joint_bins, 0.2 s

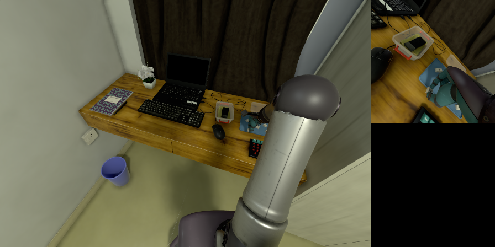R joints 20 36 -7 97 40 20 -52, 577 -198 53, -8 0 -100, 99 -13 -8, 2, tips 15 34 124, 16 59 125, 7 44 66, -10 41 59, -22 41 54. Torso joints 558. Base. Camera 22 154 693, 68 1 -74, 1 -100 0

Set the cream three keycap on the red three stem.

160 128 150 123 115 167 70 0 128 128 128 128 128 128 128 128 128 128 128 128 128 128 128 128 128 128 128
